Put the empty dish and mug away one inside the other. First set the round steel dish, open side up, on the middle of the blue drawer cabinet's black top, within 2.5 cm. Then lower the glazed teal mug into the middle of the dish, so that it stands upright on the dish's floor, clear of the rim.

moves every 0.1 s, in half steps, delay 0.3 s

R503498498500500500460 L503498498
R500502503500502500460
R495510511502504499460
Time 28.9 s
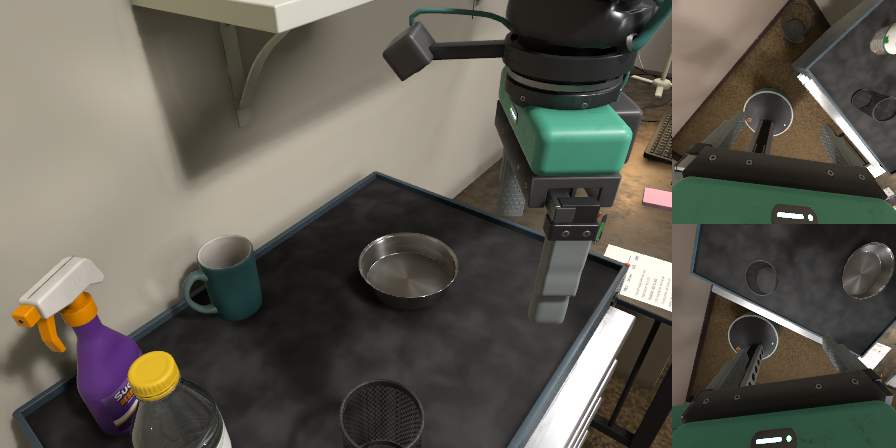C536 R533560321499600500509500600110e615518364 L502560239500600500507500600110e507515147

R484524526504508499460
R473540544506512498472
R466554559509520496500
R463560569513526493500
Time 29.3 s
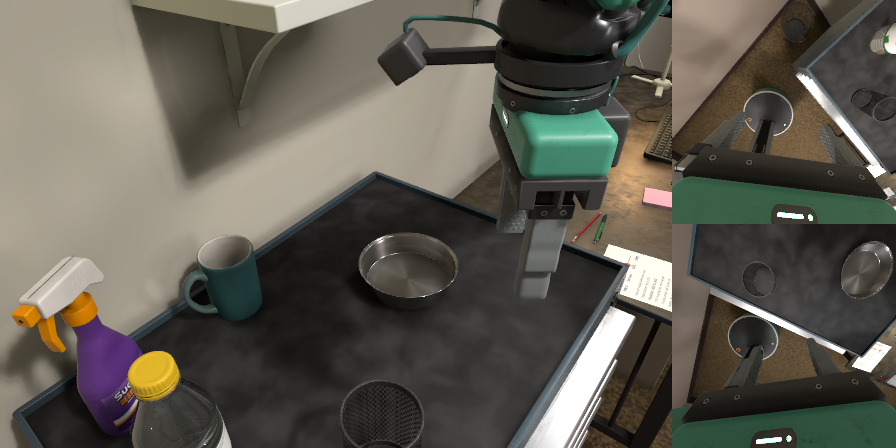C536 R532561323500600500511500599055e615518364 L502560239500600500507500600110e507515147

R462562570515530494500
R462562570516532495500
R462560570516532495500
R463560569515534494500
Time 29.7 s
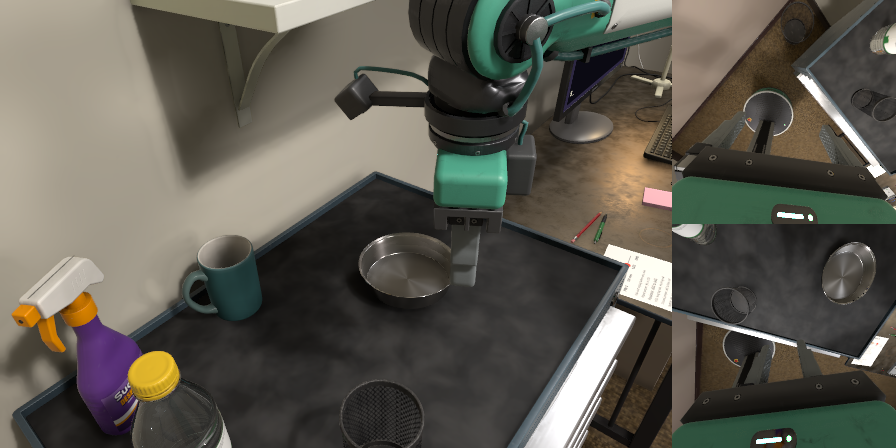C536 R523575339506599508529490595038e608516363 L502560239500600500507500600110e507515147

R462560570515534494500
R460562571515532494500
R462562570515530494500
R464562566514526495500
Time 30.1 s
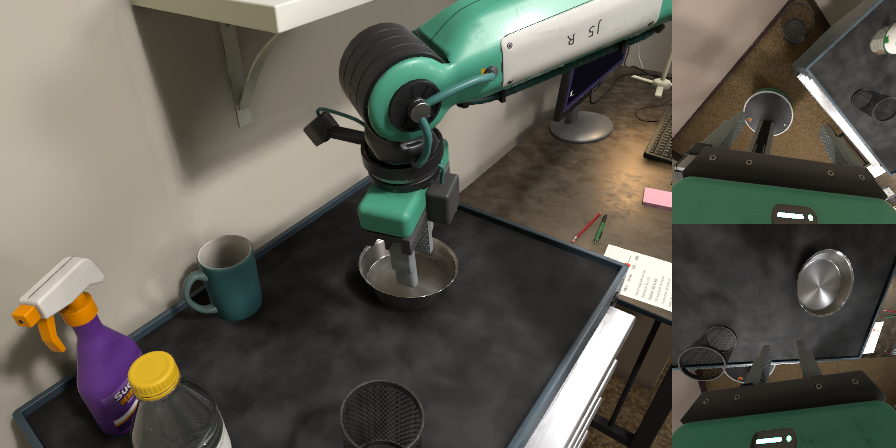C536 R516587352513598516548480585038e600512361 L502560239500600500507500600110e507515147

R471558556510520497500
R480552544507514500500
R491538529506510501500
R501526514
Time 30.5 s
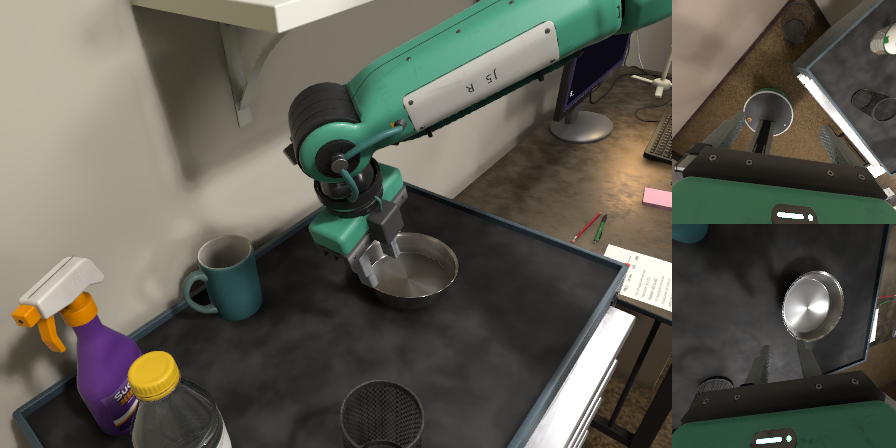C536 R507601367522595522563469571038e583511357 L502560239500600500507500600110e507515147

R504512505
hold
hold
hold
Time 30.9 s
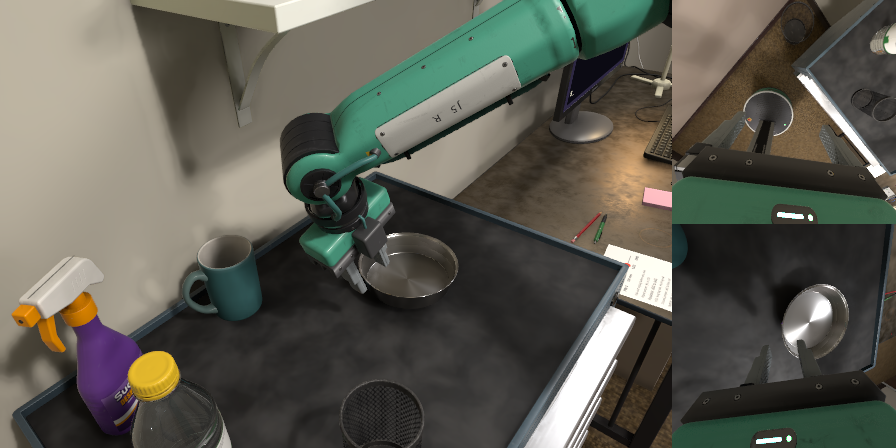C536 R505609373523594523567467567038e576515356 L502560239500600500507500600110e507515147

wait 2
R504494495
R505494494
hold
R503498498
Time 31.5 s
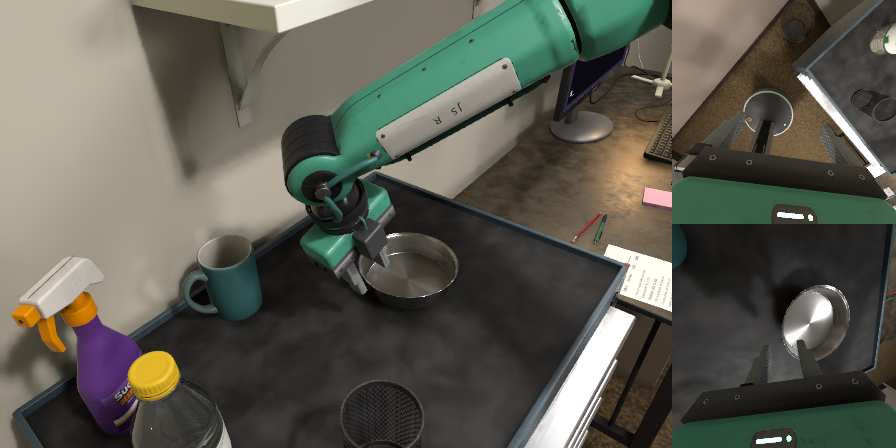C536 R505609373523595523567467567038e576515356 L502560239500600500507500600110e507515147

hold
hold
R504506502
R506516505
R510532510
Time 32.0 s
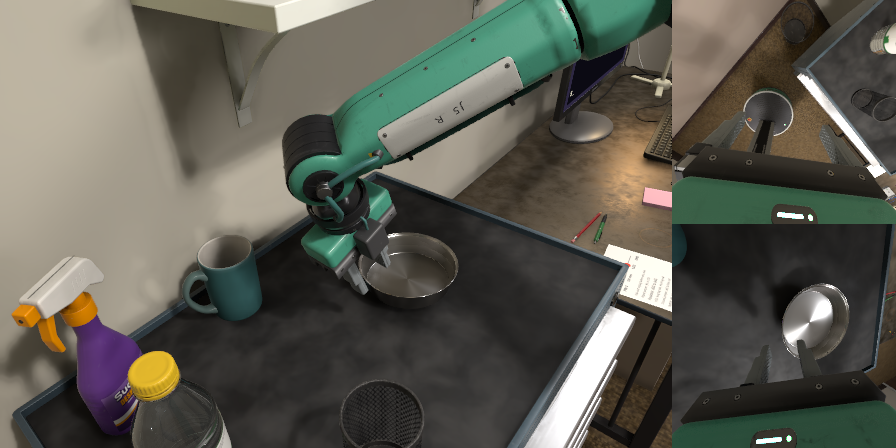C536 R505609373523595523567467567038e577515356 L502560239500600500507500600110e507515147

R512544513
R512546513
R511538509
R510524503
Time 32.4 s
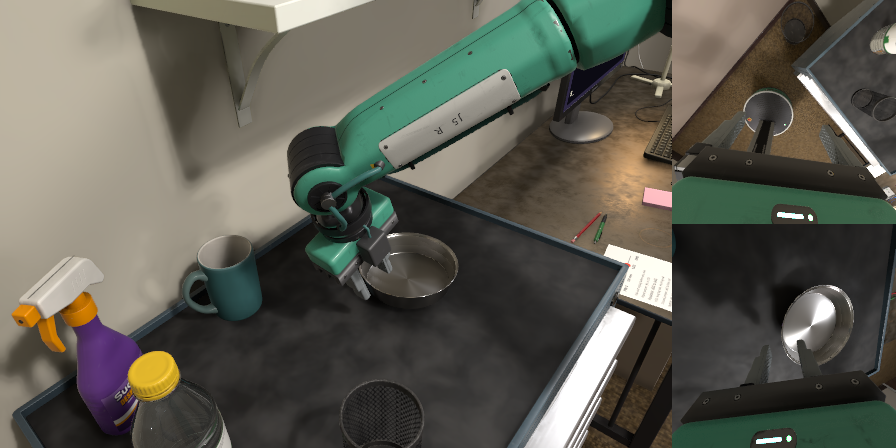C536 R507616376523594523567467567038e576518357 L502560239500600500507500600110e507515147

R507512500
R504504499
hold
hold
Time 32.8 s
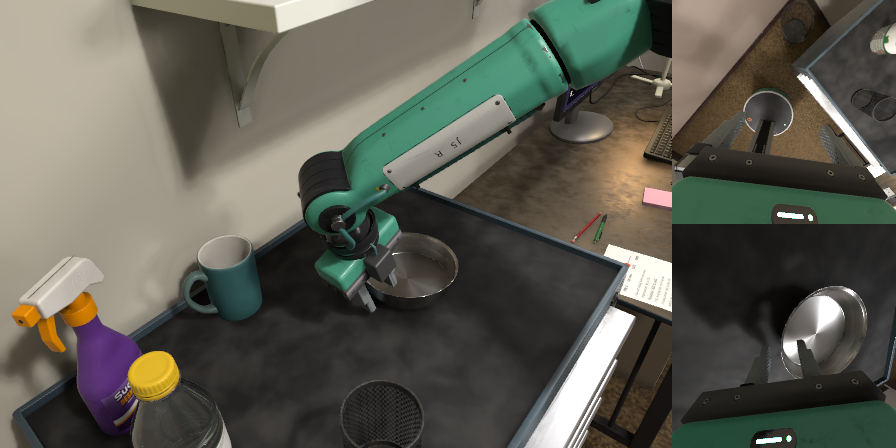C536 R508622377523594523567467567038e575520358 L502560239500600500507500600110e507515147

R503496498500498500462
hold
R503498498500500500500
hold
hold
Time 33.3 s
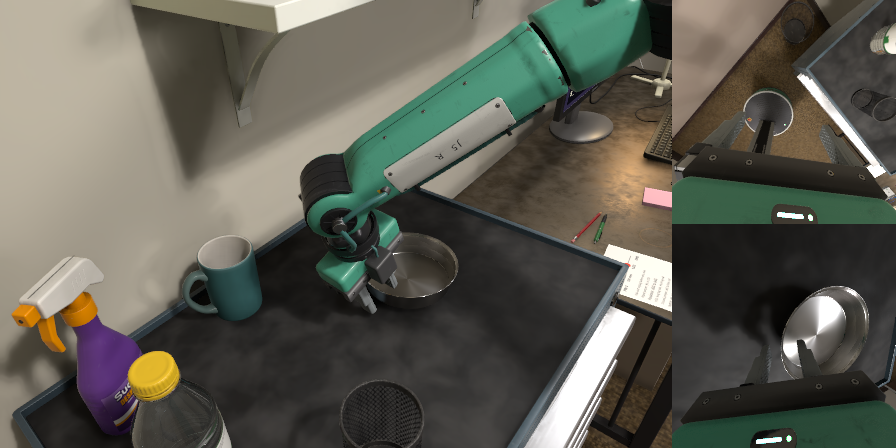C536 R508623377523595523567467567032e575521358 L502560239500600500507500600110e507515147

hold
R501488494
R499480491
R492470481
R482464469
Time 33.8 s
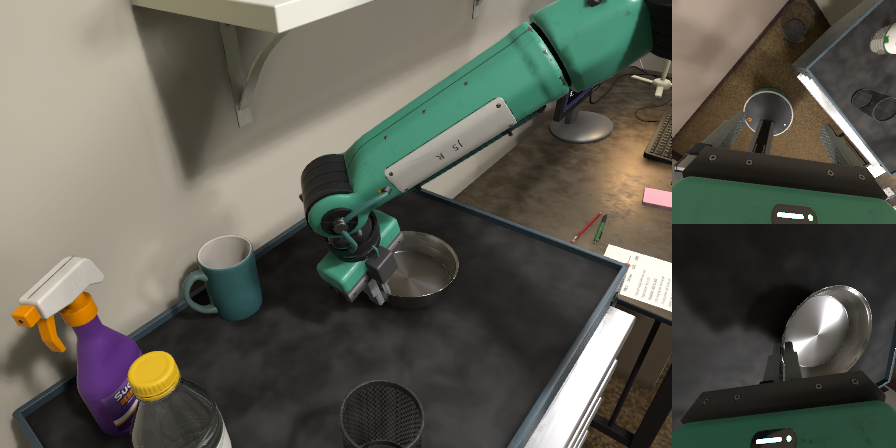C536 R508623377523595523567468567005e575521358 L502560239500600500507500600110e507515147

R466468453
R455484441
R446494436
R444498432
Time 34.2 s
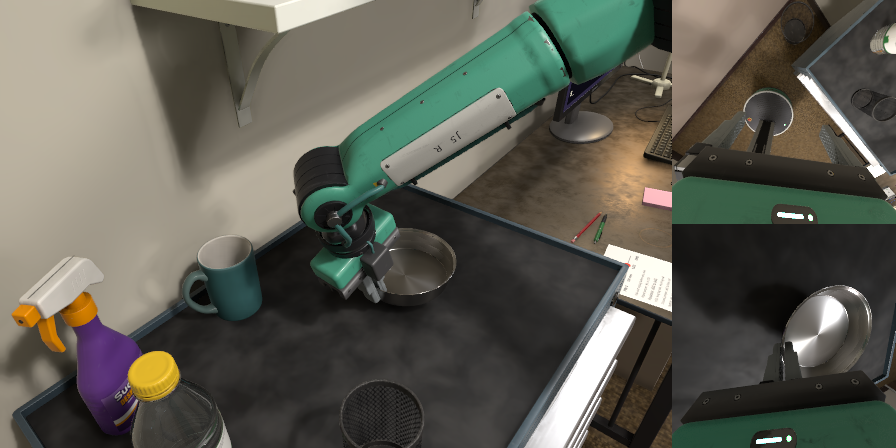C536 R506619374523595523567468567005e574518357 L502560239500600500507500600110e507515147

R451496439502500499500
R460496448
R470502462
R481512474
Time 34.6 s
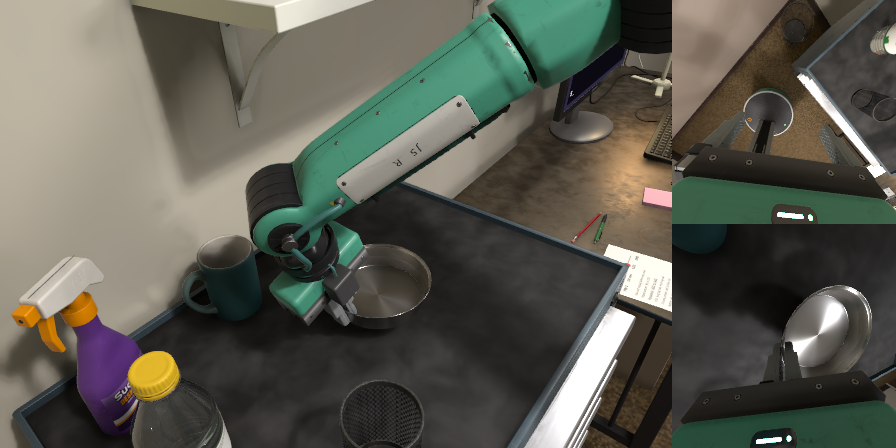C536 R495617361523595523567468567005e562516350 L502560239500600500507500600110e507515147

R493514487
R498510494
R503504498
hold
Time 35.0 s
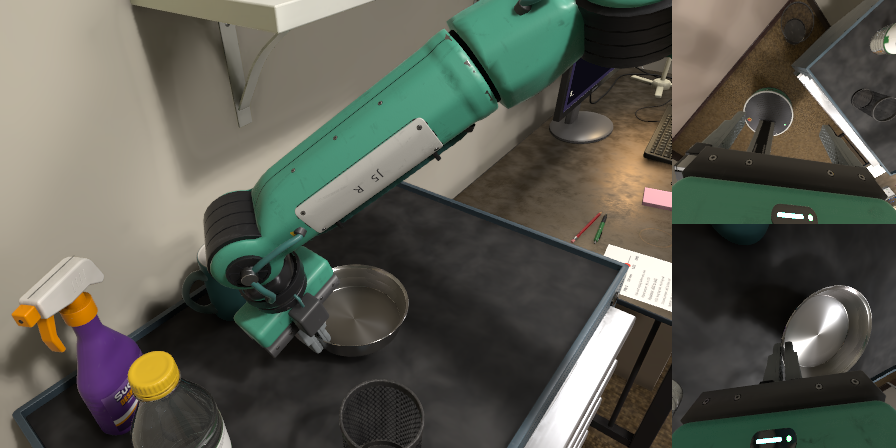C536 R487619353523595523567468567005e554517344 L502560239500600500507500600110e507515147

hold
hold
hold
hold
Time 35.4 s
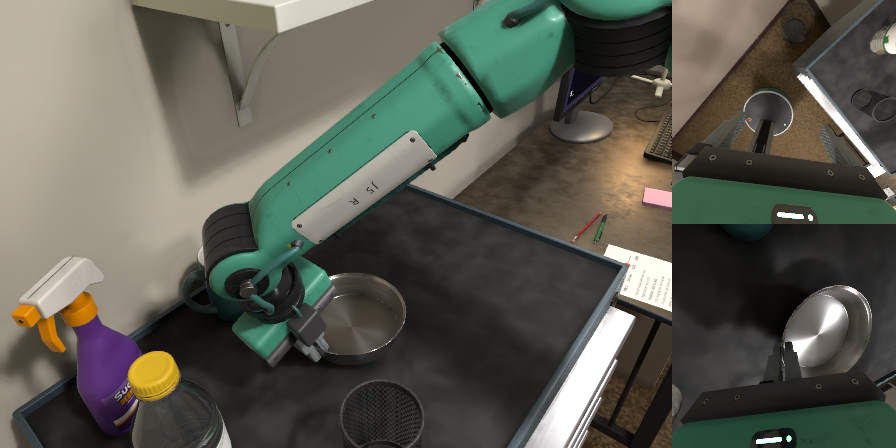C536 R487621353523595523567468567005e553518344 L502560239500600500507500600110e507515147

R502498499
R502504499
R503506498
R503506498
R503506498
R503494498
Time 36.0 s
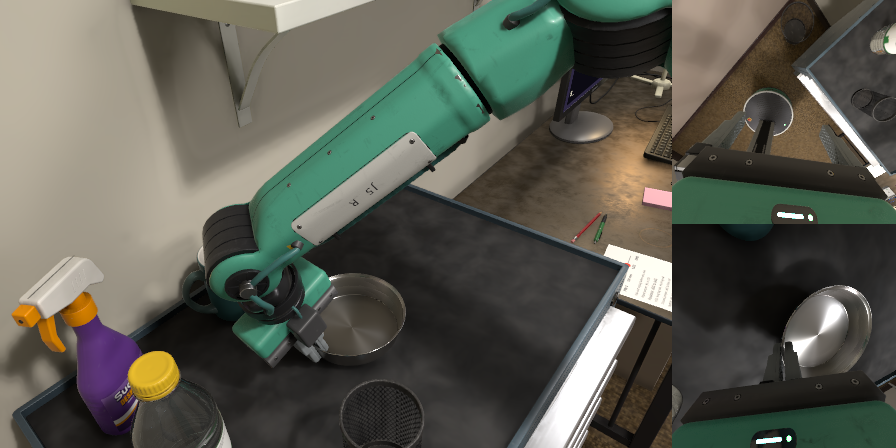C536 R487623353523595523567468567005e552519344 L502560239500600500507500600110e507515147

hold
hold
hold
hold
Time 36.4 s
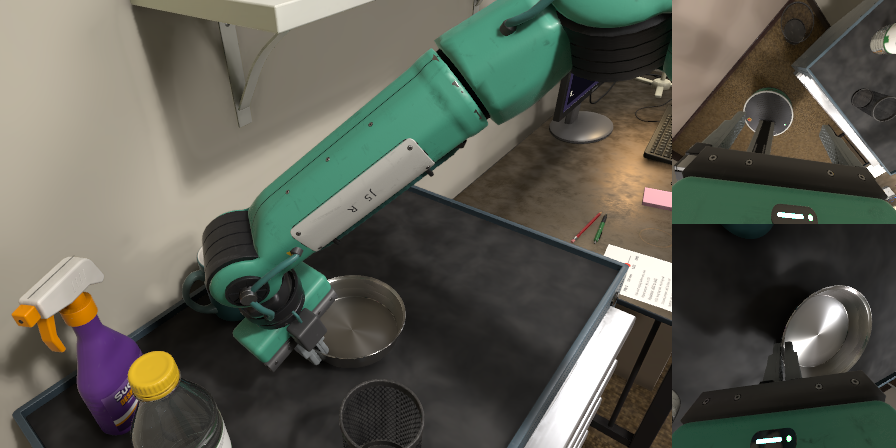C536 R487623352523594523566467567005e552519344 L502560239500600500507500600110e507515147

hold
R503496498502500499534
hold
hold
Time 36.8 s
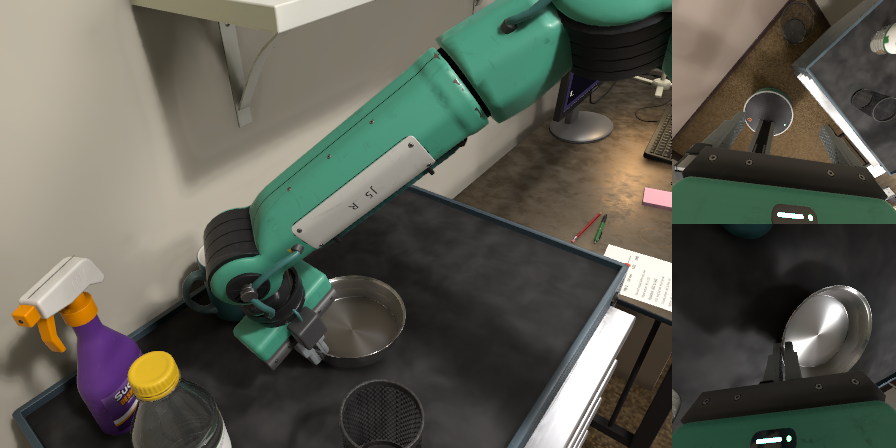C536 R487623353523595523567468567004e552519344 L502560239500600500507500600110e507515147

hold
hold
hold
R499486496
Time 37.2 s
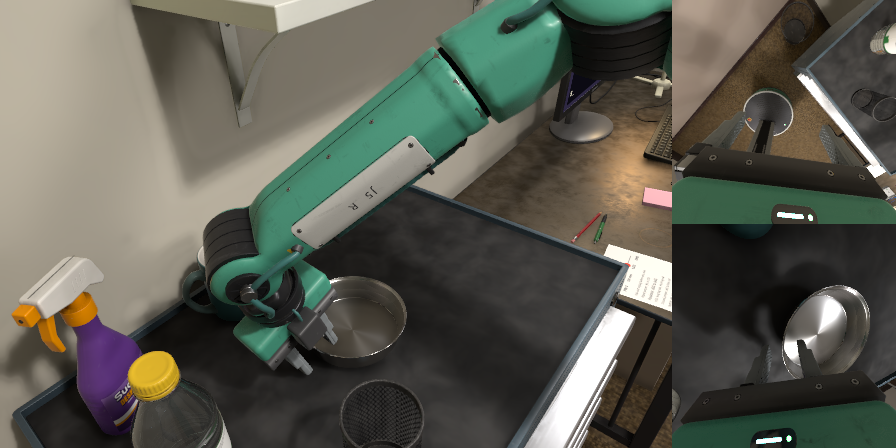C536 R487623353523595523567467567038e552519344 L502560239500600500507500600110e507515147

R497472492501500502500
R491462494503496508500
R489458498506490515500
R487462507511486522500
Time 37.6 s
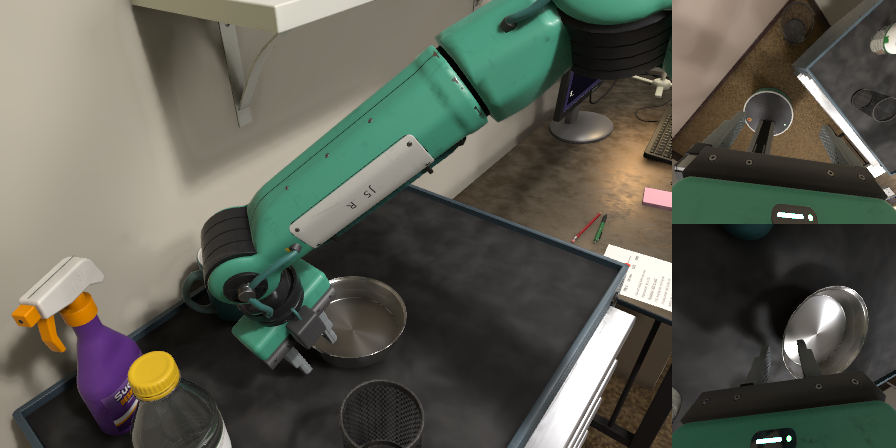C536 R486621352523594523567467567038e552518344 L502560239500600500507500600110e507515147

R487470512512482526540
R487476517511482529540
R487478517512482531540
R490482517512482531537
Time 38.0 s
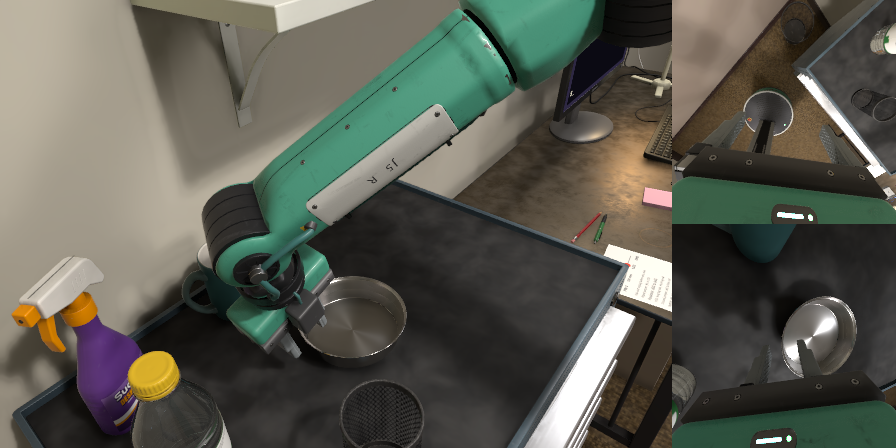C536 R483614353510595530565471570041e557513344 L502560239500600500507500600110e507515147

R490484517512482531500
R490484517511482529500
R490484517510482530500
R490484517510480530500
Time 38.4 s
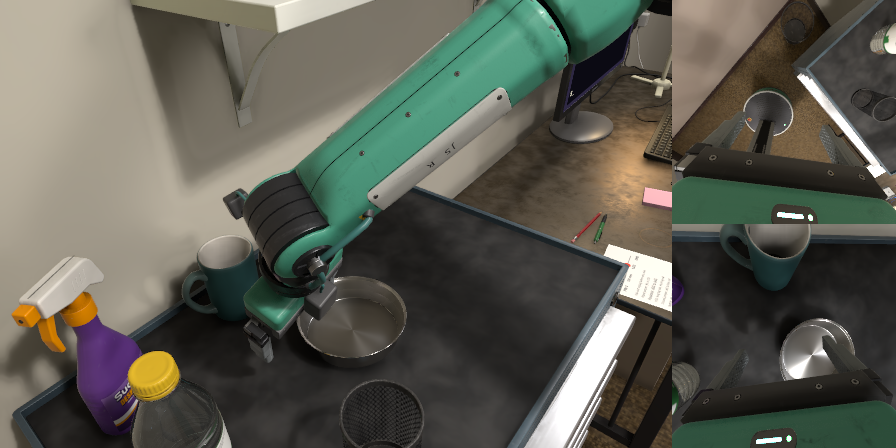C536 R480610358481590539560479577110e568508349 L502560239500600500507500600110e507515147

R490484520508480531500
R490482520505480531500e553538538
R490482520505478531500
R491480521504476529500
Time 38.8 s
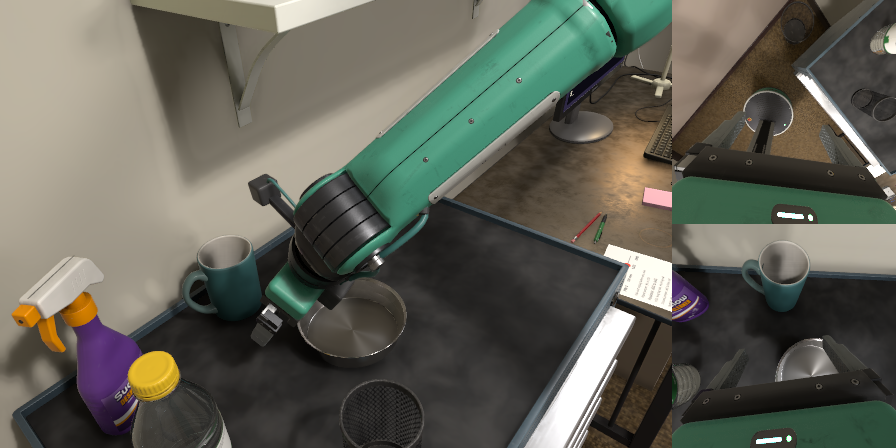C536 R478607362460582540553485583110e575509353 L502560239500600500507500600110e507515147

R490480524502476526500
R490480527498472521500
R490480530496468518500
R490482534494468509500
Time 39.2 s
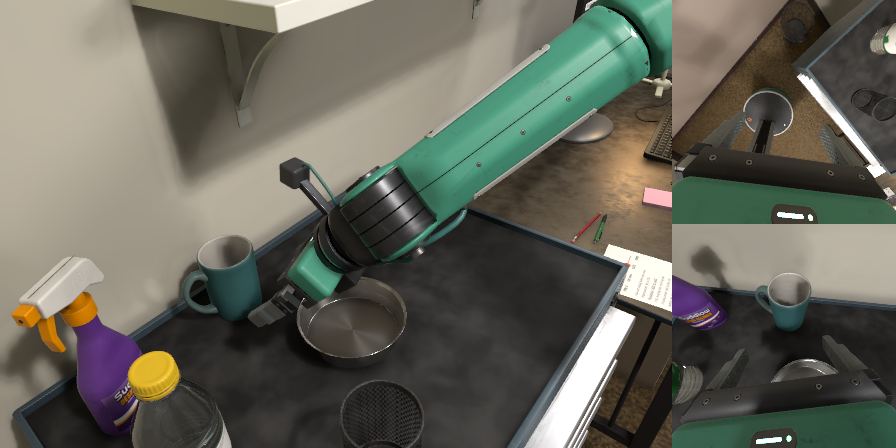C536 R475603368435568533539494592110e592521363 L502560239500600500507500600110e507515147

R491482539495470504500
R485482538498476501500
R482488533500482500500
R480498517499490498500
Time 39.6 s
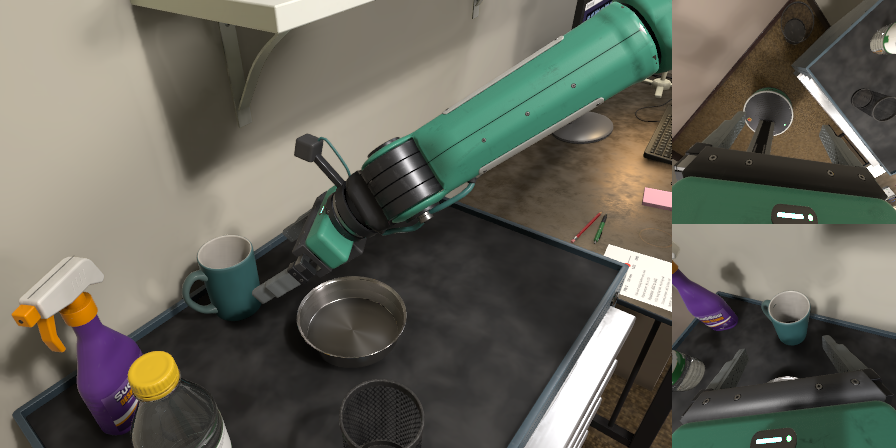C536 R473601375425564516520499598110e596520363 L502560239500600500507500600110e507515147

R487506507
R497504502500500500500
R503500500
hold
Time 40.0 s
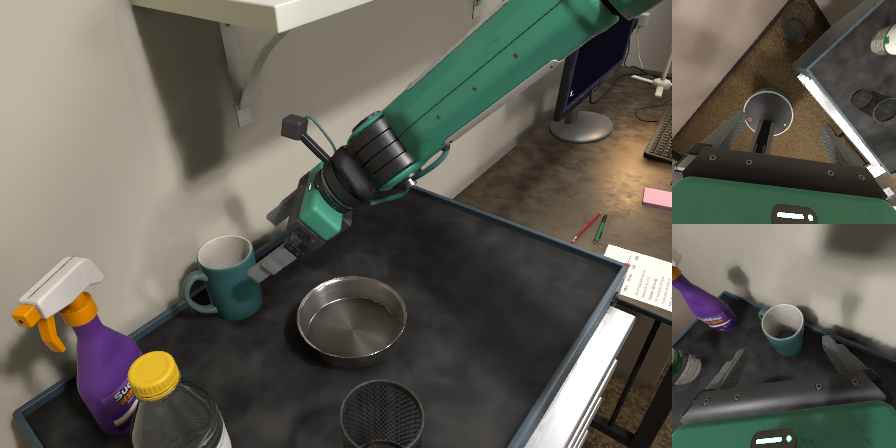C536 R468600380424564506508500600110e575502349 L501560239500600500507500600110e507515147

hold
hold
hold
R494502499
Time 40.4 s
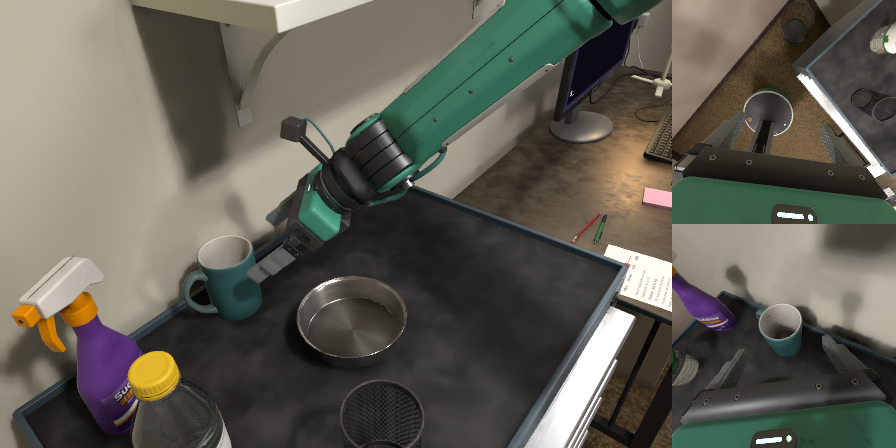C536 R468601381424564507508500600110e575503349 L502560239500600500507500600110e507515147

R484508499
R466520497
R453532497
R450538499
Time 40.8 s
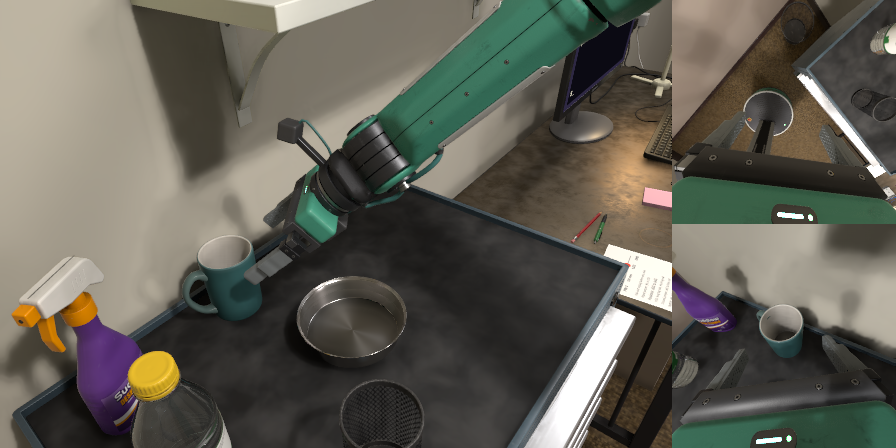C536 R466602381424564507508500600110e573504349 L502560239500600500507500600110e507515147

R456536500
R464528499
R474520499
R484512499
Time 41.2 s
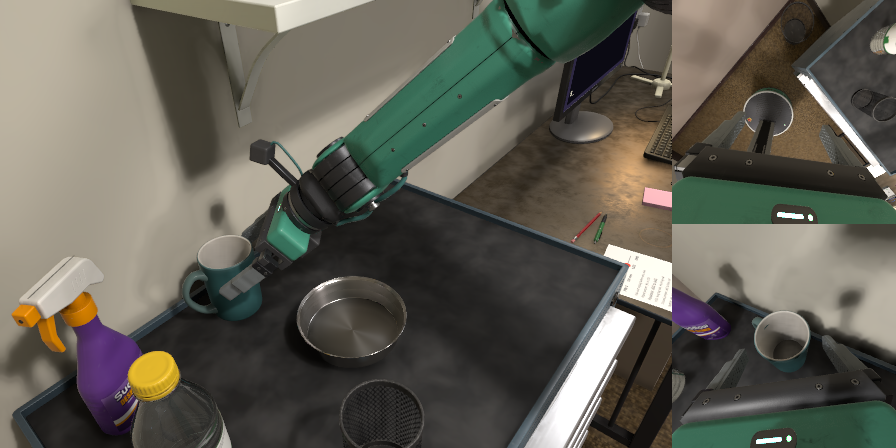C536 R456610381424564507508500600110e561512347 L502560239500600500507500600110e507515147

R492504499
R498500497
R500498497
hold
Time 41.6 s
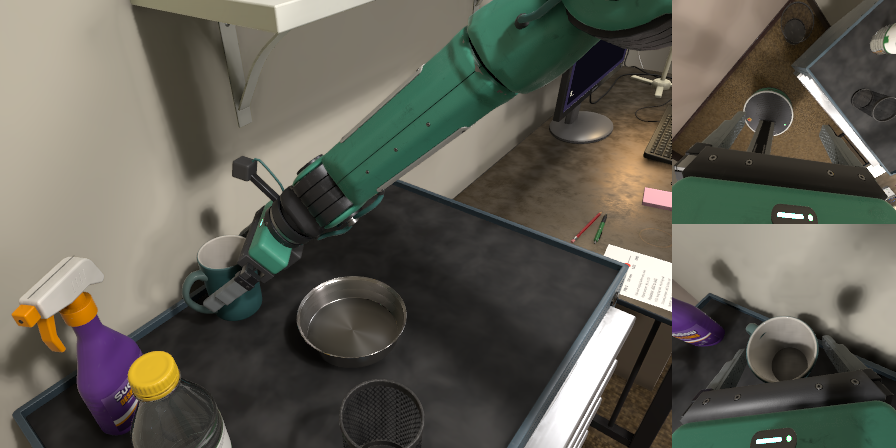C536 R451613382424564507508500600110e556516346 L502560239500600500507500600110e507515147

R503496498500500500460
R503496498500500500460
R503498498500500500460
R503498498500500500460
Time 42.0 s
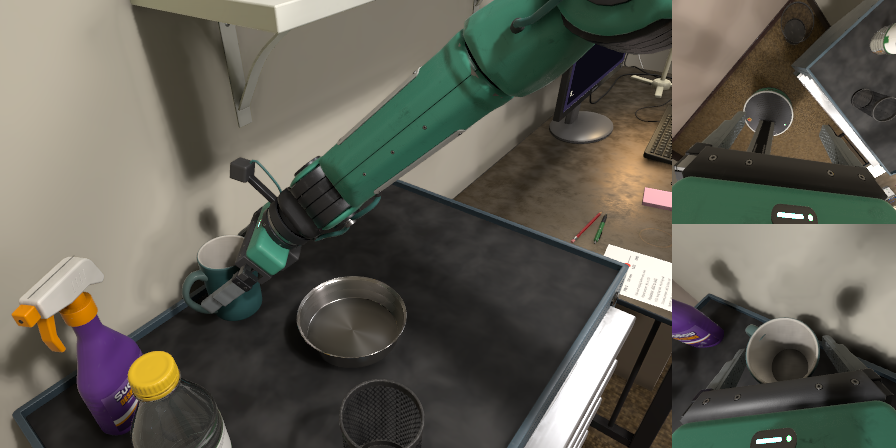C536 R451614382424564507508500600110e556516346 L502560239500600500507500600110e507515147

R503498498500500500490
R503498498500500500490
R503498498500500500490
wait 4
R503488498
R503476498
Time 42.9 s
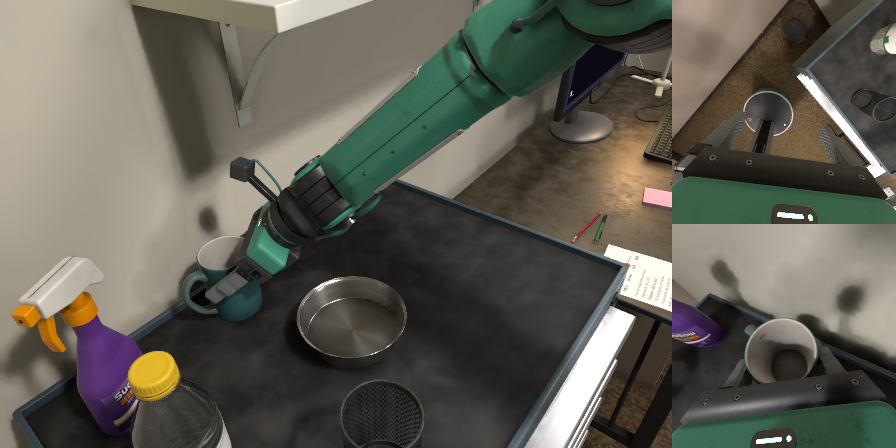C536 R451613382424564506508500600076e556516346 L502560239500600500507500600110e507515147

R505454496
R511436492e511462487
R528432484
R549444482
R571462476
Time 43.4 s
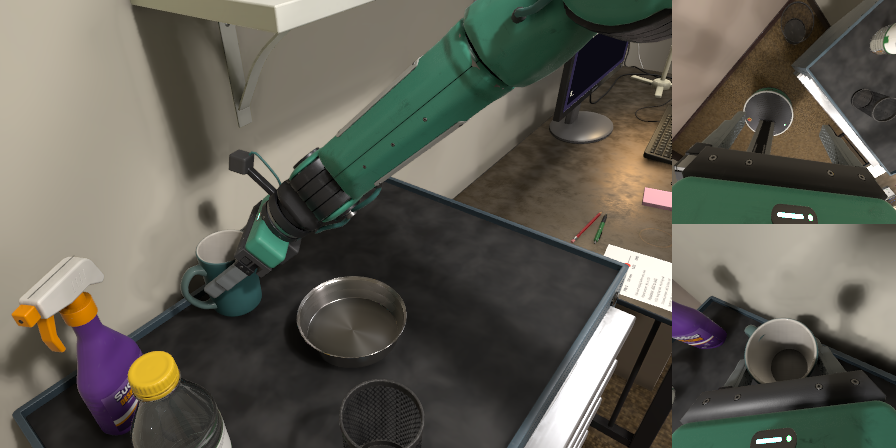C536 R451610382424564506508500600076e556513344 L502560239500600500507500600110e507515147

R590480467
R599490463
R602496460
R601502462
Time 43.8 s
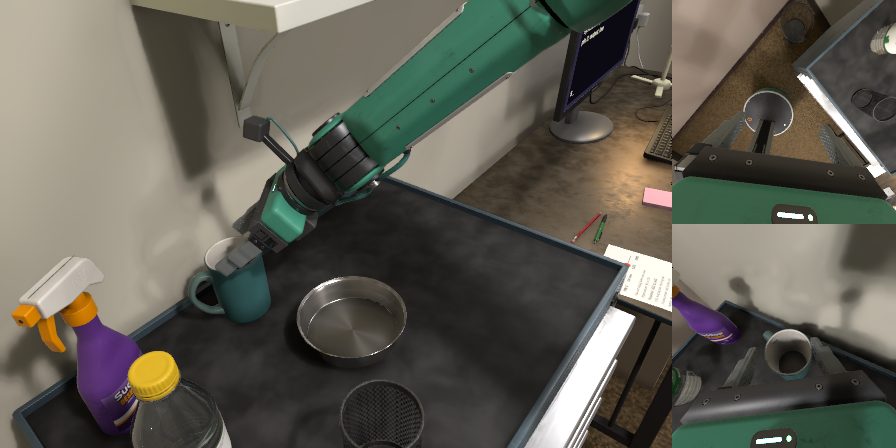C536 R460598378424564507508500600077e569502346 L502560239500600500507500600110e507515147

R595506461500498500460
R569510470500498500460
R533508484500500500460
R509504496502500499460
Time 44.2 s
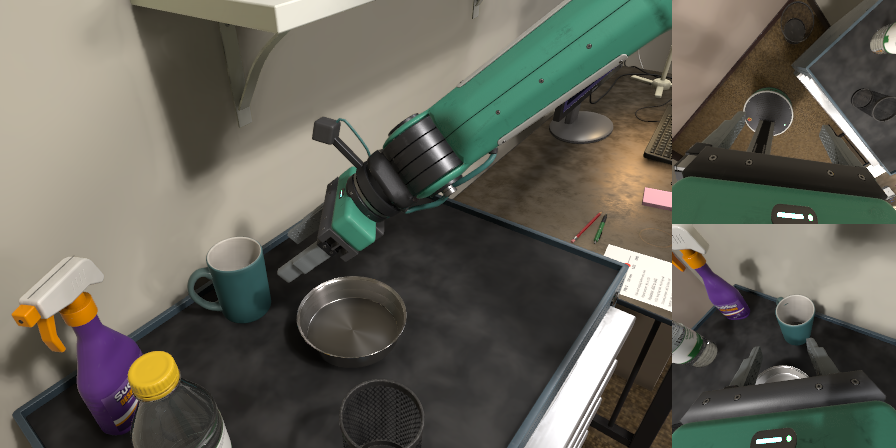C536 R484598370423564506508500600066e603507359 L502560239500600500507500600110e507515147

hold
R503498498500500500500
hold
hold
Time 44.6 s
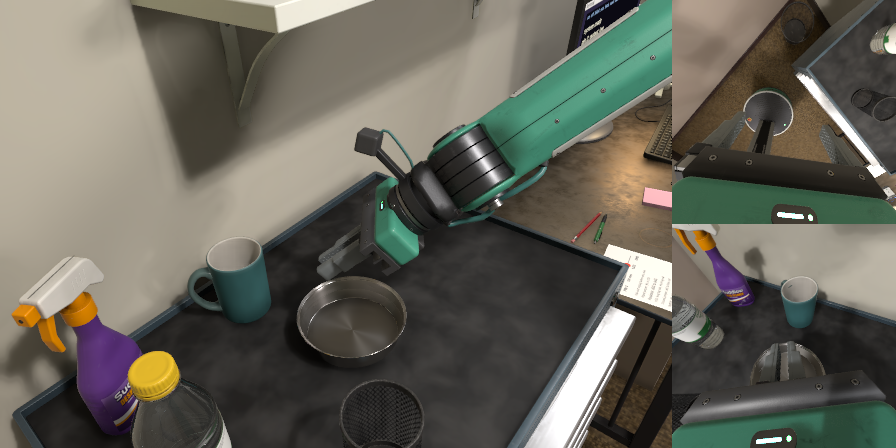C536 R490599367423564506508500600000e609510361 L502560239500600500507500600110e507515147

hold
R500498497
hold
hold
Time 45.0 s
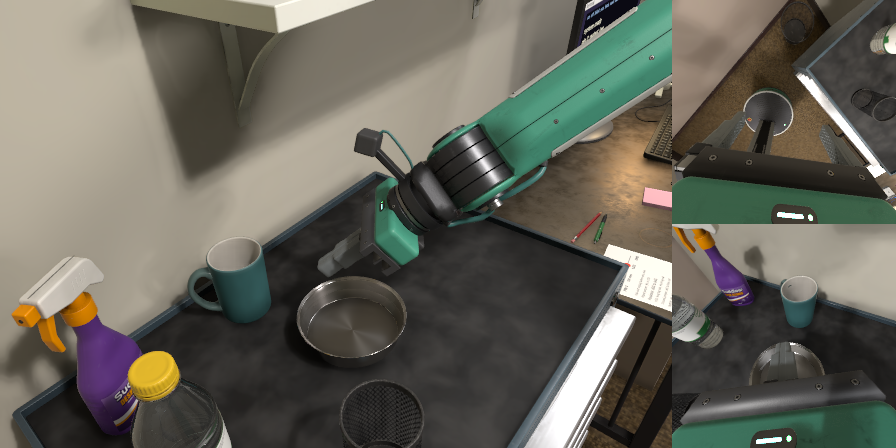C536 R490599367423564506508500600000e609510361 L502560239500600500507500600110e507515147

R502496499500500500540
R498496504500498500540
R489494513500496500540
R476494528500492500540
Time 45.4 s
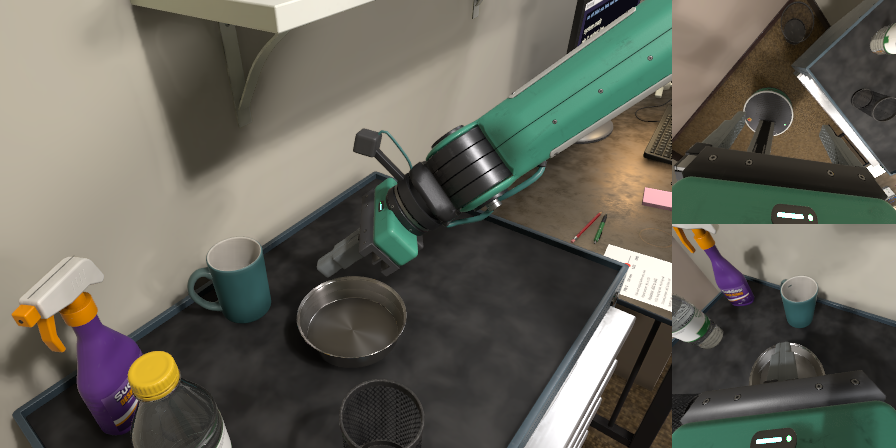C536 R490599367423564506508500600000e609510361 L502560239500600500507500600110e507515147

R461490538500488500540
R451490545500484500539
R447492543500480500500
R455500533500484500500
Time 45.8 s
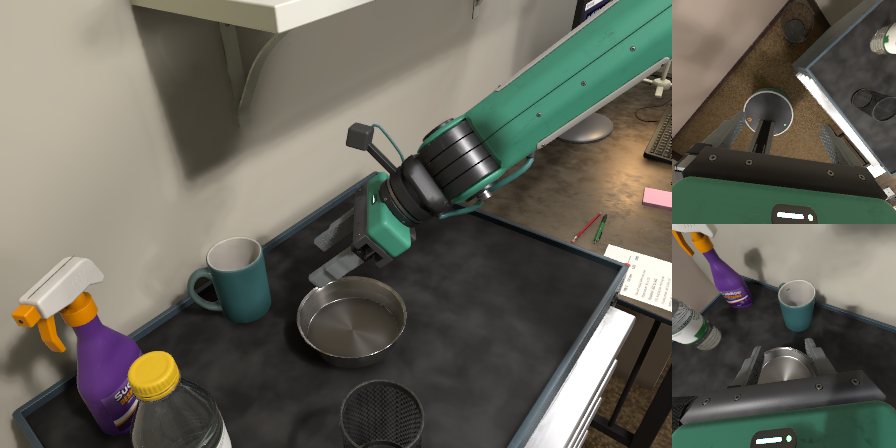C536 R487599371423564503505500600071e601504357 L502560239500600500507500600110e507515147

R462506520500492500500
R477508509
R488506501
R496502498501500502500
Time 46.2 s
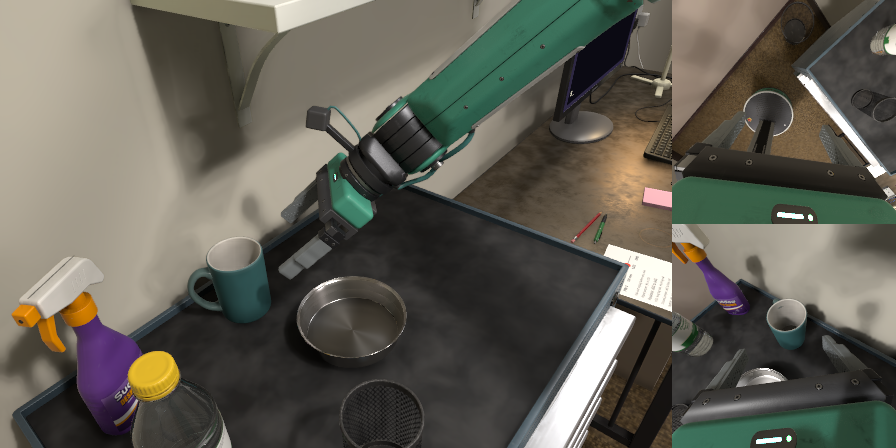C536 R476598380424564493492500600110e578499349 L501560239500600500507500600110e507515147

hold
hold
R503496498
hold
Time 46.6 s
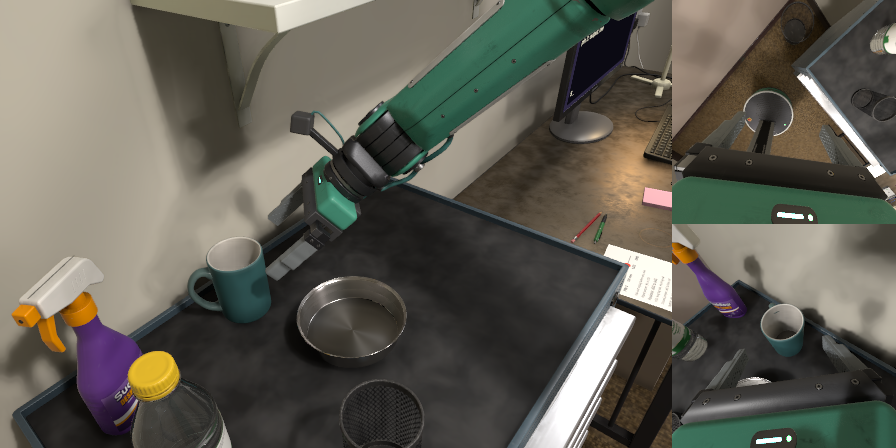C536 R472600381424564493491500600110e574502349 L502560239500600500507500600110e507515147

R495502496
R483510497
R468522496
R455532496
R452536495502500499500
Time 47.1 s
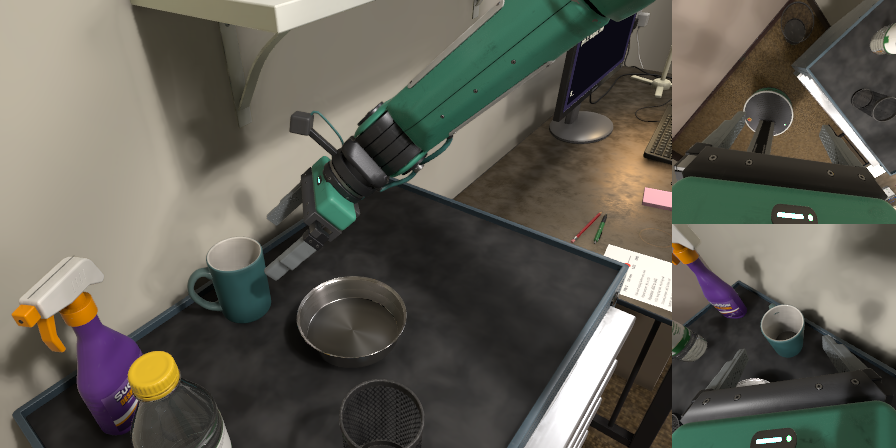C536 R471600381423564493491500600110e573503349 L502560239500600500507500600110e507515147

R455534493
R464528491
R475520493500500500500
R486512495
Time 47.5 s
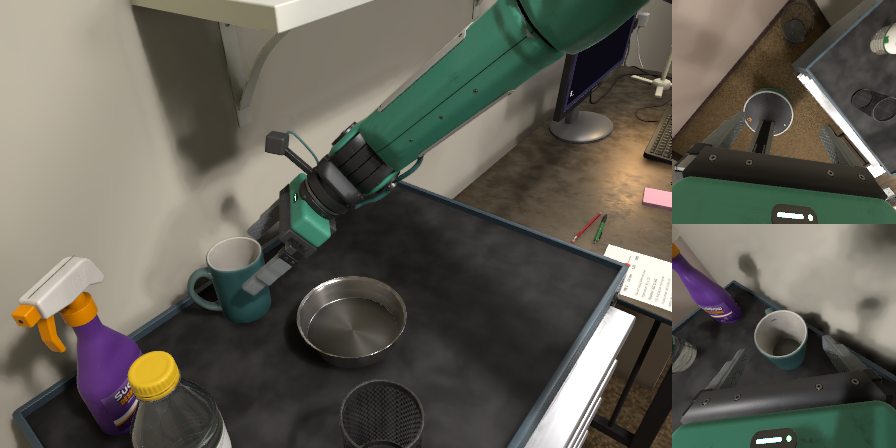C536 R462607381424565493491500600110e565510348 L502560239500600500507500600110e507515147

R492504496
hold
hold
R503496498500500500460
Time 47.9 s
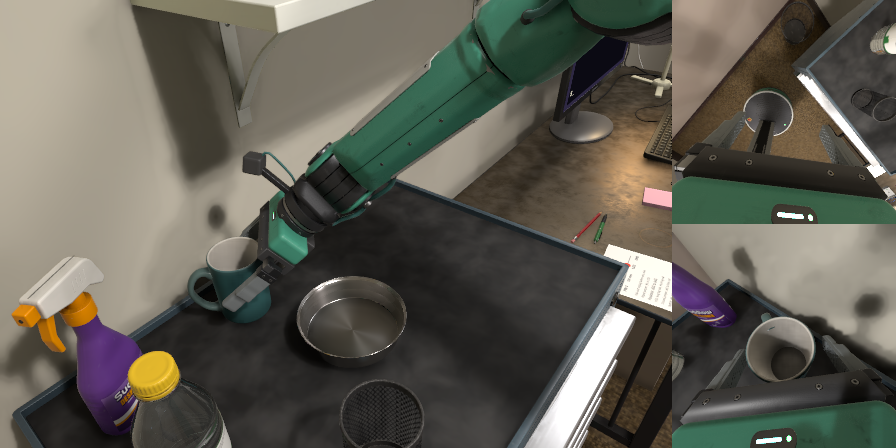C536 R455613380424565493490500600110e558516347 L502560239500600500507500600110e507515147

R503498498500500500460
R500498497500500500460
R500496497500500500460
R503496498500500500490
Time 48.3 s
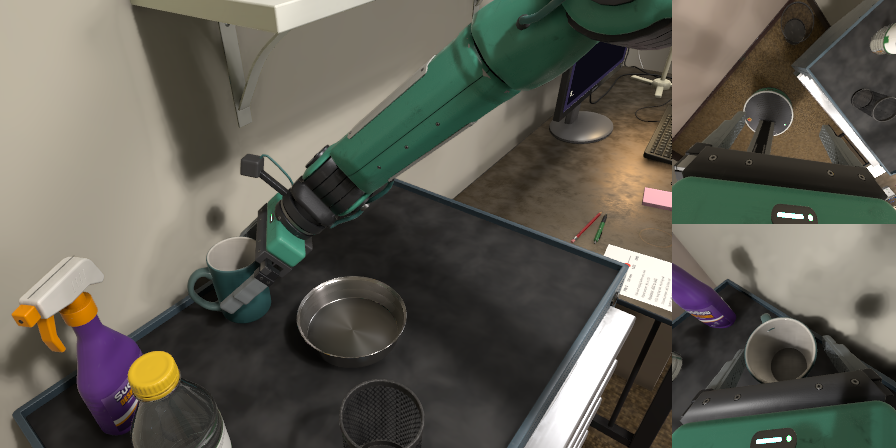C536 R455613380424565493490500600104e557516347 L502560239500600500507500600110e507515147

R503496498501500502490
R503496498501500502490
hold
hold
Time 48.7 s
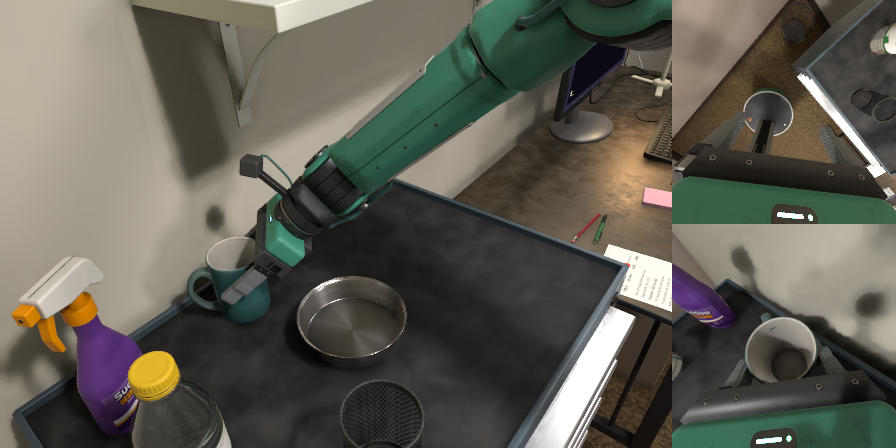C536 R455613380424565493490500600076e557516346 L502560239500600500507500600110e507515147

R503496498500500500500
hold
hold
R502488496
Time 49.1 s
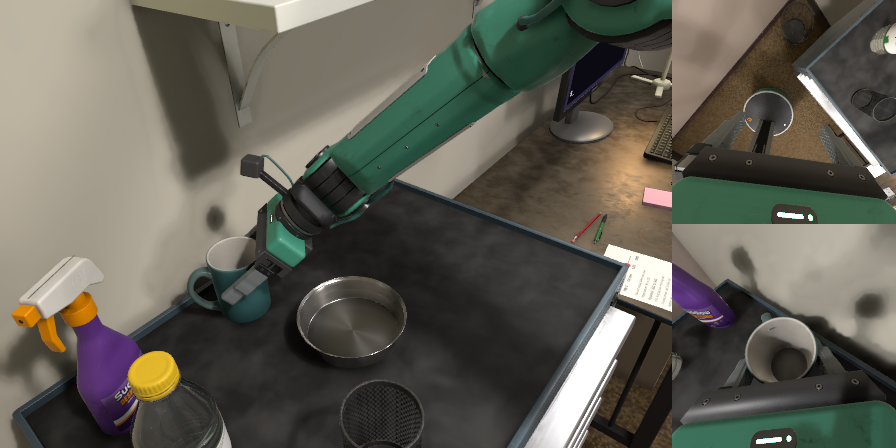C536 R455613380424565493490500600076e558516347 L502560239500600500507500600110e507515147

R502476496
R505456496
R511440495
R523434488
R541440482
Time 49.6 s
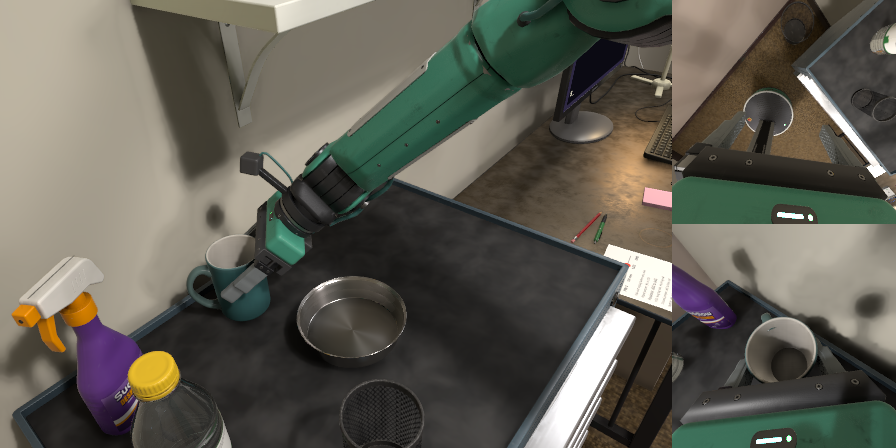C536 R455612380424565493490500600076e558515346 L502560239500600500507500600110e507515147

R563458474
R583474467
R596486465
R599494463
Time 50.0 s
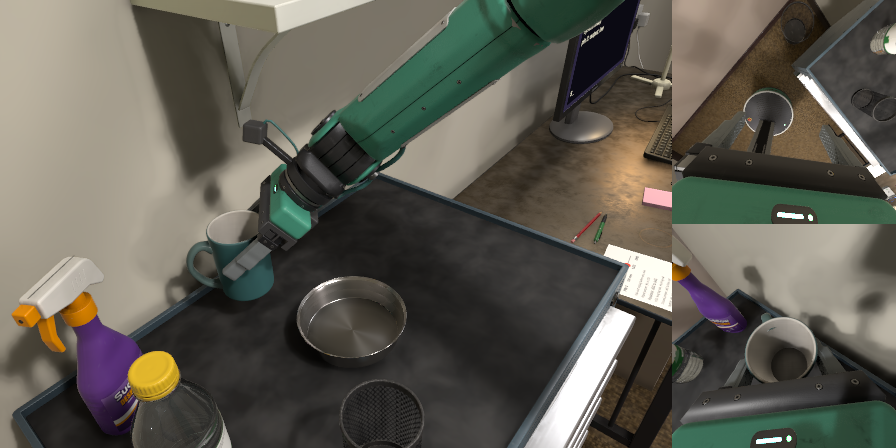C536 R459600378424565493490500600076e563504344 L502560239500600500507500600110e507515147

R595500461
R588504461
R574516469
R557528476
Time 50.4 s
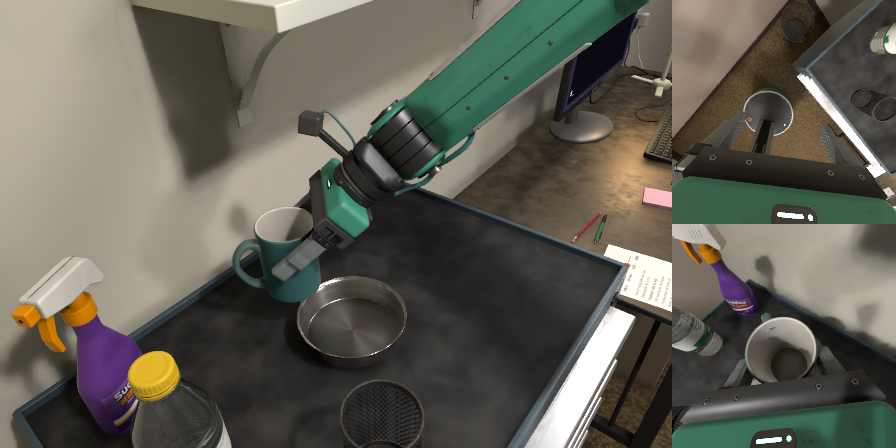C536 R478597372424565493491500600076e583497349 L502560239500600500507500600110e507515147

R535538484
R519540492
R508530494
R505516496
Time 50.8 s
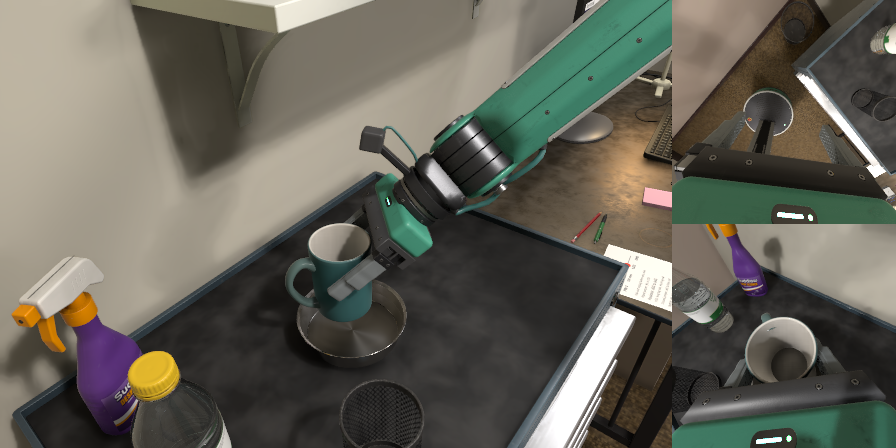C536 R493600365424565493491500600076e601500355 L502560239500600500507500600110e507515147

R502504496
hold
R503496498
hold
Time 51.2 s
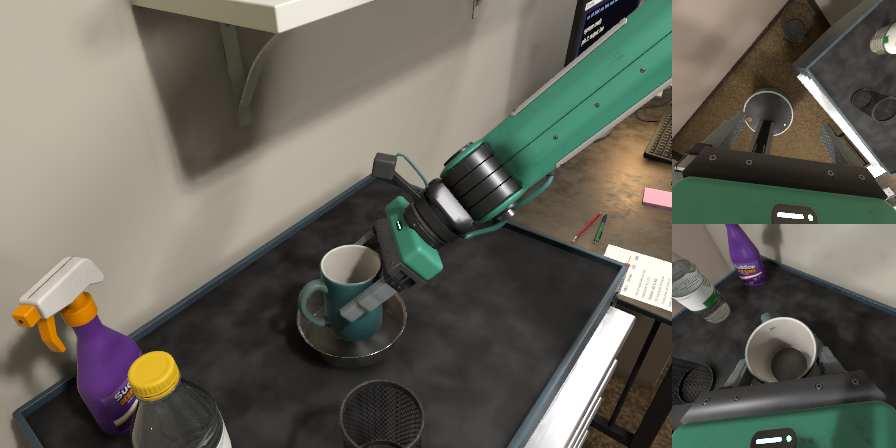C536 R495608365424565493491500600076e605508359 L502560239500600500507500600110e507515147

hold
hold
R502498496
R502502496
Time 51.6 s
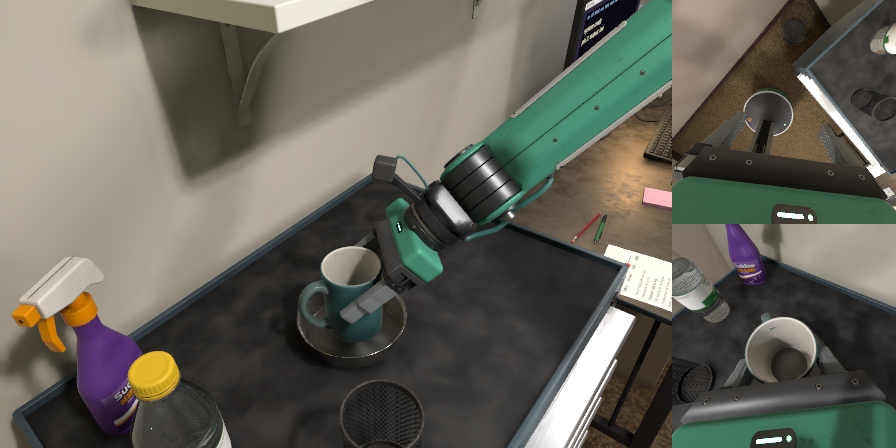C536 R495608365424565493491500600076e605508360 L502560239500600500507500600110e507515147

R503506498
R503508498
R503508498
R505508496
R503496498
